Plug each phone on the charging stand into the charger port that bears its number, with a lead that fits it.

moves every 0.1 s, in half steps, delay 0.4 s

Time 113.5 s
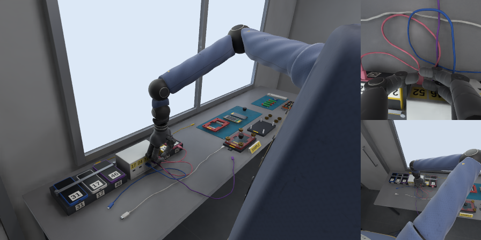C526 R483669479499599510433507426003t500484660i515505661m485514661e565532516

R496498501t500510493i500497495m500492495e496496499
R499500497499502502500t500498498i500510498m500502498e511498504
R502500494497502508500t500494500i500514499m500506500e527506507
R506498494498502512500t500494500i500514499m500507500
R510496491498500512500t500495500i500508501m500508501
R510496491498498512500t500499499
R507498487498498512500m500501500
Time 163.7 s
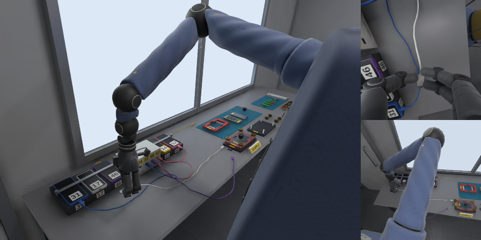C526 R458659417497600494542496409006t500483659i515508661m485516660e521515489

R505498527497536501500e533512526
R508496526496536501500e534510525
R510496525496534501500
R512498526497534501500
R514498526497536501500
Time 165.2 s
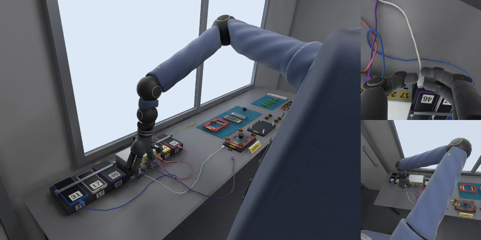C526 R466660440487599493444487418006t500483659i515508661m485516660e549525508

R483514519
R488502509
R496498499
hold
hold
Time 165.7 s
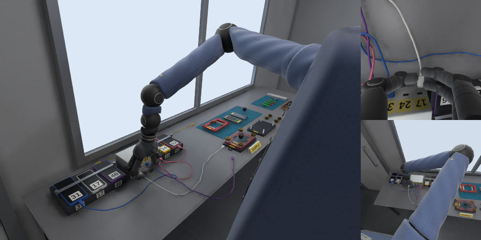C526 R465669447485599494431485429006t500483659i515508661m485516660e552531510

R494498504
R488500509
R488500509500498500500
R490500505
R492500504
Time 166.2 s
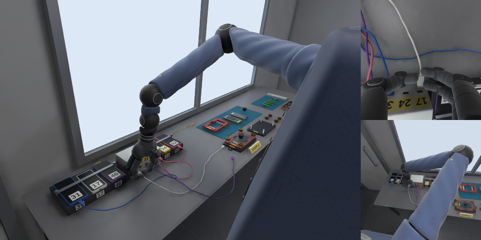C526 R464669448485599494431485429006t500483659i515508661m485516660e552532510

R495502502
R497500501
Rt500503499i500496499
Rm500499500
Rt500503502i500499502m500497502
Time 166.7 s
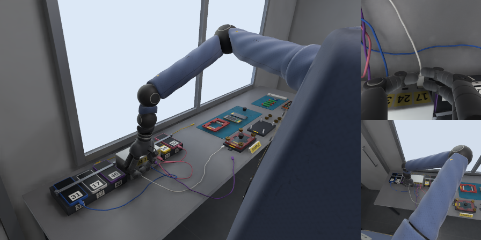C526 R461670450485599494432485428002t500485658i515506660m485514659e551532510

Ri500504502
Rt500504501m500497501
Rt500499500i500502500m500501500
R505496493t500501499i500499499m500499499
R508496490t500502498i500497498m500498499
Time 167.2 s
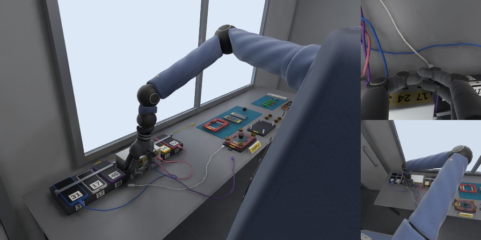C526 R461670451485599494432485428000t500489658i515504660m485511660e551533510

Rt500504498i500497498m500497499
hold
Rt500502499
R499498496501498498500t500499500i500501500m500502500
R500498489503494499500t500491501i500510501m500509501
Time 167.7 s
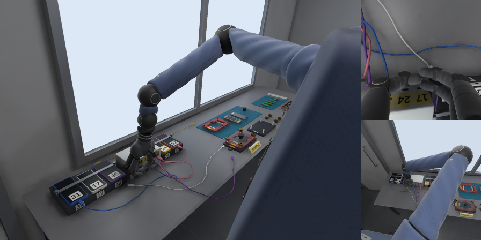C526 R462669450485599494432485428000t500492657i515505659m485508659e551533510

R498498487503490497500t500483501i500515500m500516501
R498500487503490497500t500482502i500519501m500516501
R496500486503490497500t500488500i500514500
R499500485503490497500t500494500
R499498485503490497500t500498500
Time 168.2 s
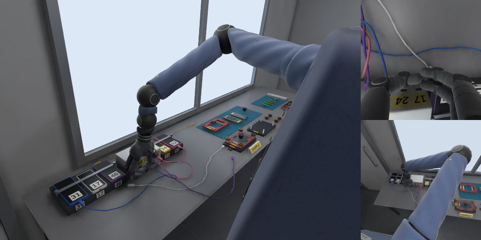C526 R462670448486599495435487425007t500484658i515513660m485515660e549532509

R496498486503490497500m500501500
R496500486503490497500
R496502488503492497500
R494502492503492497500
R494502494503492497500
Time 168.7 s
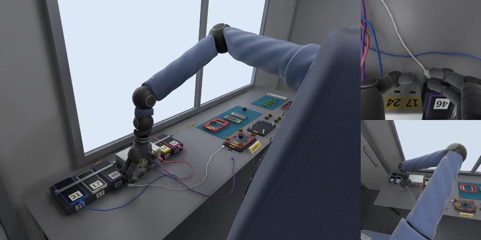C526 R461670445489599496442491419032t500472659i515526660m485526660e543531506

R494504492503492497500
R494504492503492497500
R494504492503492499500
R494504494504492499500
R494504494505494498500
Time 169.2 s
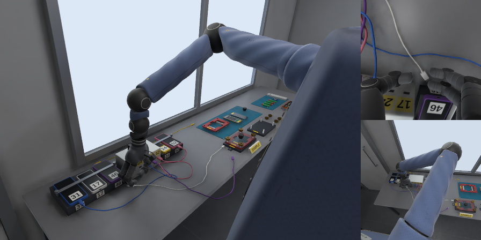C526 R460672443493600498449495414032t500472659i515526660m485526660e538531503

R494504492503494497500e477498486
R494504492503492499500
R494502494503492499500
R496500494
hold
